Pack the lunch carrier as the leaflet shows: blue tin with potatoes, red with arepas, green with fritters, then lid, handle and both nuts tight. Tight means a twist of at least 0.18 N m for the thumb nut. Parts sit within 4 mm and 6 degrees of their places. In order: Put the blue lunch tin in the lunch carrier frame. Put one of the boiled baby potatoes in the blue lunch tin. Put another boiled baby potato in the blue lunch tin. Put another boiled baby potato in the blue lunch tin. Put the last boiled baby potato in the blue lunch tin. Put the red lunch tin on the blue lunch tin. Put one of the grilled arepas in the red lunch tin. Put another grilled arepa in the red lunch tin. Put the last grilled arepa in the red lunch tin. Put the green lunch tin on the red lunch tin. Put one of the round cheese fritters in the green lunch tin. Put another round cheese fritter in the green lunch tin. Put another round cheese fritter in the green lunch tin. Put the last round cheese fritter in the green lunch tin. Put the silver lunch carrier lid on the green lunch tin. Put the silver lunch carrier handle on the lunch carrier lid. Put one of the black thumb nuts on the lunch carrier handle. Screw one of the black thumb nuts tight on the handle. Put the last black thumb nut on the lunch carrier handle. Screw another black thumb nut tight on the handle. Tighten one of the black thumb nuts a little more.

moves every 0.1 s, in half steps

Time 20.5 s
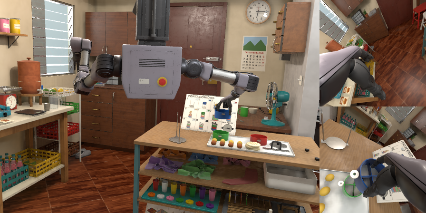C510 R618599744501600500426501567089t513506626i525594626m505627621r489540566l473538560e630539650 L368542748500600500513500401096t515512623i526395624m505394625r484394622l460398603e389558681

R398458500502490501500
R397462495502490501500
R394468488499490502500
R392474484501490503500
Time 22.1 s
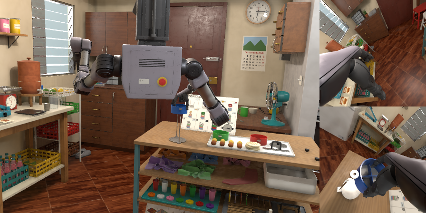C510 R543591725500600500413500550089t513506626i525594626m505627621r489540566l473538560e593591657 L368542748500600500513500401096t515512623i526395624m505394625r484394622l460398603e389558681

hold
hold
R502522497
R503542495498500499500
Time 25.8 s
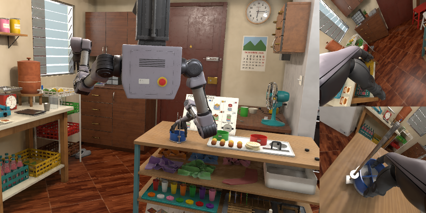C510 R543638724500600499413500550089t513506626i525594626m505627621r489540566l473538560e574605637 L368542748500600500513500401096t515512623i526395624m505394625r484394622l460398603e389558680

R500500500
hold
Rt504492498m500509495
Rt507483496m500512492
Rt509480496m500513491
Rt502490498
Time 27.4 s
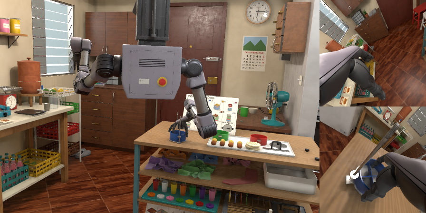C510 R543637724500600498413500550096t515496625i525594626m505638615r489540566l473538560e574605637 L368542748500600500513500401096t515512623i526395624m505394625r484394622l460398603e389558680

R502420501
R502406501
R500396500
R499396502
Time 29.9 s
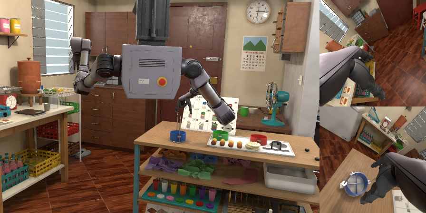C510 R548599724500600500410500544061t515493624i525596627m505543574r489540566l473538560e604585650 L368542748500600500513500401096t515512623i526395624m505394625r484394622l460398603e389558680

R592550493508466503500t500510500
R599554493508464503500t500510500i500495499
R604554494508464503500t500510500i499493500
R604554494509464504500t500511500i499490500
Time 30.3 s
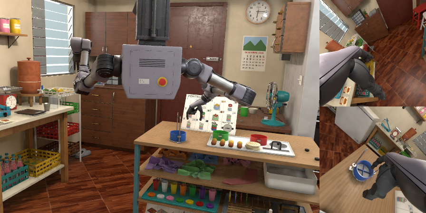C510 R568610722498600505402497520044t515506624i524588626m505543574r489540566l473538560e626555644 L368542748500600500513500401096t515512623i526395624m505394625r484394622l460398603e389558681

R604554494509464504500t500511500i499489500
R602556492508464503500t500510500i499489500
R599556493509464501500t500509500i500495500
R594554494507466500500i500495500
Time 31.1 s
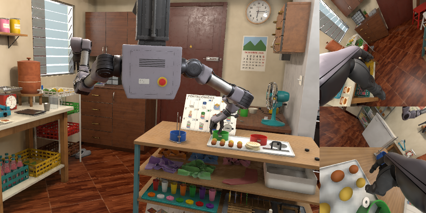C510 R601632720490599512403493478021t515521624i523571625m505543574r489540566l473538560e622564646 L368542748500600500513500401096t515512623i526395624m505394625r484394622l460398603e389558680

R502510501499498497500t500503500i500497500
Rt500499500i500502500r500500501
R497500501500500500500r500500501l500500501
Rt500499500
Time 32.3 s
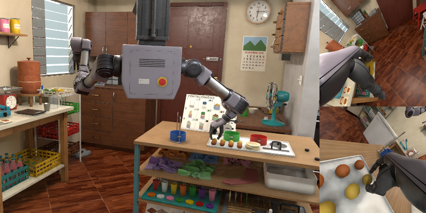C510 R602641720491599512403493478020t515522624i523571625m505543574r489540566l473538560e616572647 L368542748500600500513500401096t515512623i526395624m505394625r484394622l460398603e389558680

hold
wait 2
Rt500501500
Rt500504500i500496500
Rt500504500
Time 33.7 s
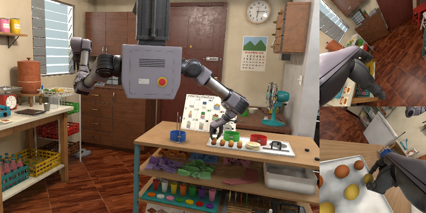C510 R601639720491599512403494478012t515527624i522566625m505543571r489540563l473538556e617571647 L368542748500600500513500401096t515512623i526395624m505394625r484394622l460398603e389558680

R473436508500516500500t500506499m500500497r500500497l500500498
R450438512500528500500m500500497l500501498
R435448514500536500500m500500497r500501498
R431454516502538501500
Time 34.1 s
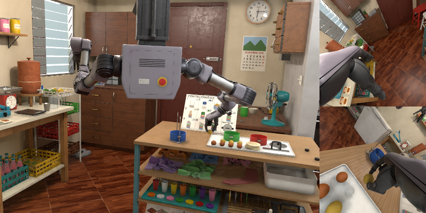C510 R591626722495599513400495498012t514527624i522566625m505543567r488541560l473539554e625558643 L368542748500600500513500401096t515512623i526395624m505394625r484394622l460398603e389558680

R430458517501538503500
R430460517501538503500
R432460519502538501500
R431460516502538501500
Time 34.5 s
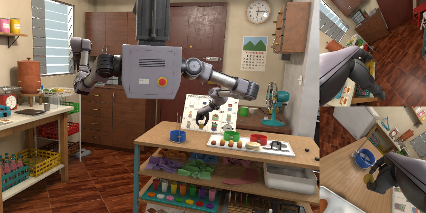C510 R577618726499599514403495526012t514527624i522566625m505543566r488541559l473539554e628550642 L368542748500600500513500401096t515512623i526395624m505394625r484394622l460398603e389558680

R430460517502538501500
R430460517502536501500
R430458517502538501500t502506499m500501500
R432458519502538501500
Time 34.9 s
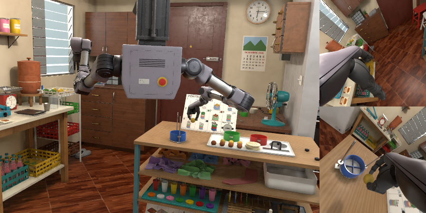C510 R563609730502599515414494550012t514527624i522566625m505544566r488541559l473539554e621566640 L368542748500600500513500401096t515512623i526395624m505394625r484394622l460398603e389558680

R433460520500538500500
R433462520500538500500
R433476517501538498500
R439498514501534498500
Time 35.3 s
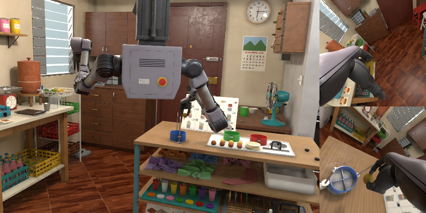C510 R549603734505599515431493572012t515527624i522566625m505544566r488541559l473539554e589597645 L368542748500600500513500401096t515512623i526395624m505394625r484394622l460398603e389558680

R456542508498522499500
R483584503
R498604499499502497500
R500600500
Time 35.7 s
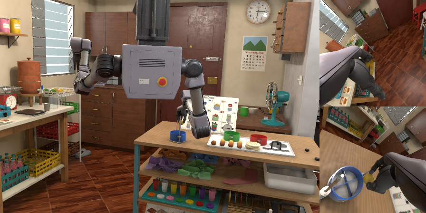C510 R545619735507599513436494577012t515527624i522566625m505544566r488541559l473539554e565607640 L368542748500600500513500401096t515512623i526395624m505394625r484394622l460398603e389558680

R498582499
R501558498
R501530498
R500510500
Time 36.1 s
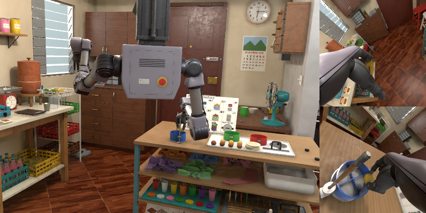C510 R545629734507599514436494577012t515527624i522566625m505544566r488541559l473539554e563608635 L368542748500600500513500401096t515512623i526395624m505394625r484394622l460398603e389558680

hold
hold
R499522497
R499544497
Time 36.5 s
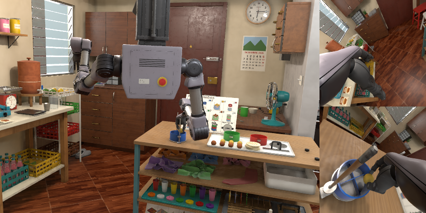C510 R545632734507599513436494577012t515527624i522566625m505544566r488541559l473539554e562608634 L368542748500600500513500401096t515512623i526395624m505394625r484394622l460398603e389558680

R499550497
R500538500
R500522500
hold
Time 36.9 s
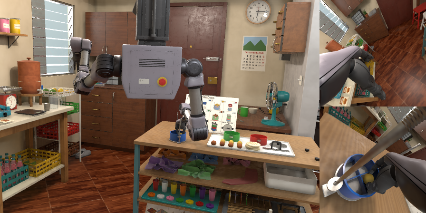C510 R545639734507599513436494577012t515527624i522566625m505544566r488541559l473539554e561608632 L368542748500600500513500401096t515512623i526395624m505394625r484394622l460398603e389558680

hold
hold
Rt501503499i500497499
Rt500499500i500499500
Ri500501500
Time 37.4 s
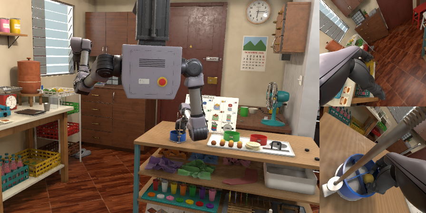C510 R545639734507599514436494577014t515526625i522566625m505544566r488541559l473539554e561608631 L368542748500600500513500401096t515512623i526395624m505394625r484394622l460398603e389558680

hold
Rt500499500i500502500
Rt500498500i500502500
Rt500496500i500503500m500499503r500499503l500499502
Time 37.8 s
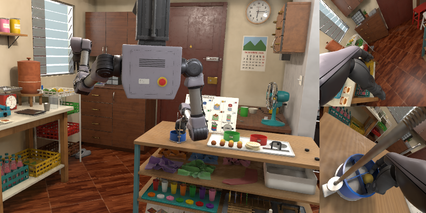C510 R545639734507599514436494577016t515525624i522568625m505544567r488541559l473539554e561608631 L368542748500600500513500401096t515512623i526395624m505394625r484394622l460398603e389558680

Rt500497500i500502500m500499505r500499505l500499504
Rm500500505
hold
R500486500t501498500r500500501
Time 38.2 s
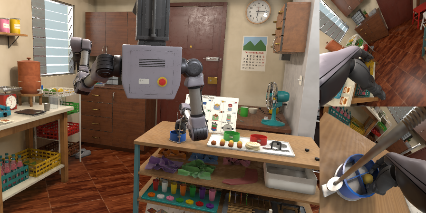C510 R545639734507599514436494577018t515524624i523570625m505544572r489540564l473538558e561608632 L368542748500600500513500401096t515512623i526395624m505394625r484394622l460398603e389558680

R500458500
R502428501t500499500m500500501l500500501
R502402501r500500501
R500392500m500500502l500500501
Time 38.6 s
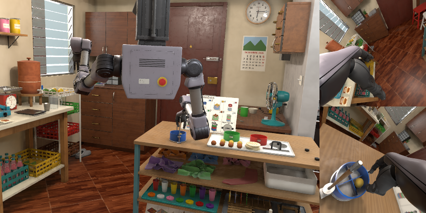C510 R545623734507599514436494577020t515522624i523570625m505544573r489540565l473538559e563607635 L368542748500600500513500401096t515512623i526395624m505394625r484394622l460398603e389558680

R500386500r500500501
R500388500r500500501
R499390502
R499408502
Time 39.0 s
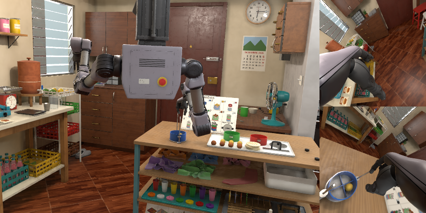C510 R545600734507599514436494577020t515522624i523570625m505544574r489540566l473538559e567605647 L368542748500600500513500401096t515512623i526395624m505394625r484394622l460398603e389558680

R500432500
R500458500
hold
R500496500
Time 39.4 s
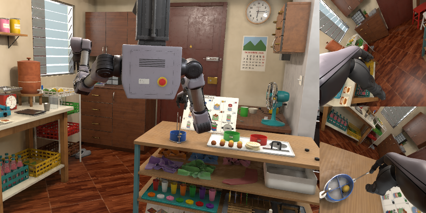C510 R545592734507599514436494577020t515522624i523570625m505544574r489540566l473538559e569603655 L368542748500600500513500401096t515512623i526395624m505394625r484394622l460398603e389558680

hold
hold
B497500501
B487501504
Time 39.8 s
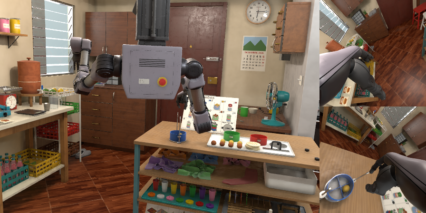C510 R545592733507599514436494576020t515522624i523570625m505544574r489540566l473538559e570603654 L368542747500600500513500401096t515512623i526395624m505394625r484394622l460398603e389558680

R500500500 B473503508
B459504512
B448504515
B441504517
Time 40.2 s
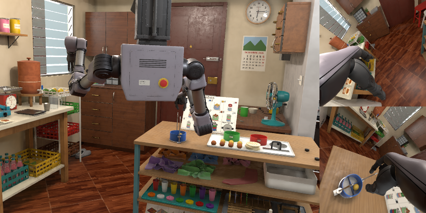C510 R542592718507599514433494574020t515522624i523570625m505544574r489540566l473538559e569603642 L364542724500600500517500401096t515512623i526395624m505394625r484394622l460398603e388558662

B436505518
B436506518
B440505517
B448504515
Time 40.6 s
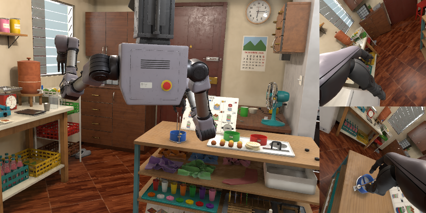C510 R538592693506599514429494571020t515522624i523570625m505544574r489540566l473538559e569603619 L360542691500600500522500402096t515512623i526395624m505394625r484394622l460398603e387558630

B458503512
B471503508
B484502505
hold
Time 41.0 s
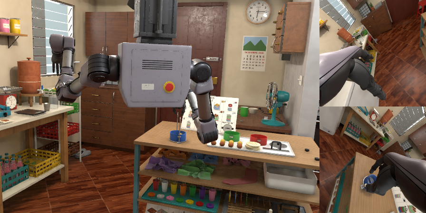C510 R537592683505599514428494569020t515522624i523570625m505544574r489540566l473538559e569603608 L359542677500600500524500403096t515512623i526395624m505394625r484394622l460398603e388558613

hold
hold
hold
hold
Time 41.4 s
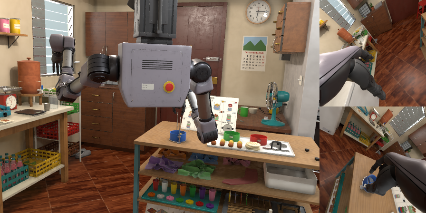C510 R537592684505599514428494569020t515522624i523570625m505544574r489540566l473538559e569603608 L359542678500600500524500403096t515512623i526395624m505394625r484394622l460398603e388558613

R520510509498504503500i500501500
R545520519495508504500
R570530529493510507500
R581536534492512509500
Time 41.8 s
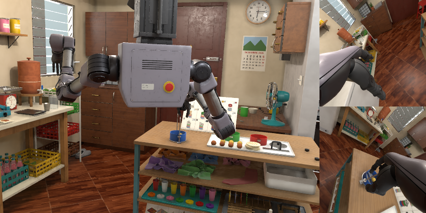C510 R547597688503599510432495573020t515522624i523571625m505544574r489540566l473538559e590595606 L359542678500600500524500403096t515512623i526395624m505394625r484394622l460398603e388558613

R590540538490514510500
R589540537490514510500
R592542539490514510500
R592542539492516512500
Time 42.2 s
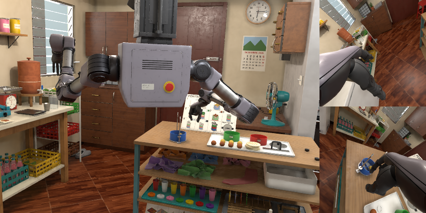C510 R566606696497600502440496580020t515522624i523571625m505544574r489540566l473538559e616573603 L359542678500600500524500403096t515512623i526395624m505394625r484394622l460398603e388558613

R591542541492516512500
R590540538492514509500
R592540539492514509500
R590540538492514509500
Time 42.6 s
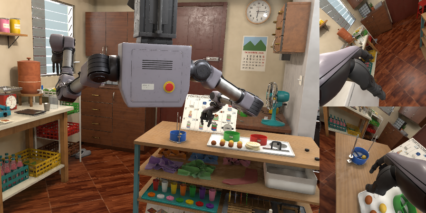C510 R585614703489599497449497586020t515522624i523571625m505544574r489540566l473538559e622565605 L359542678500600500524500403096t515512623i526395624m505394625r484394622l460398603e388558613

R592542539490516508500
R592542539490516508500
R589540539492514509500
R590542538492514509500
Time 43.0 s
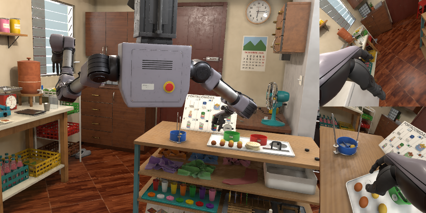C510 R604623711481598491459500591020t515522624i523571625m505544574r489540566l473538559e617569612 L359542678500600500524500403096t515512623i526395624m505394625r484394622l460398603e388558613

R584542536491514506500
R573544531492512504500
R542542519496508502500
R517538507
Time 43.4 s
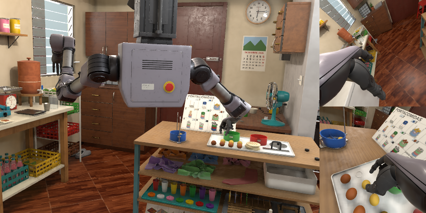C510 R616631716476596488465503594020t515522624i523571625m505544574r489540566l473538559e607571626 L359542678500600500524500403096t515512623i526395624m505394625r484394622l460398603e388558613

R504526501
R502510501498500499500
R502500501
hold
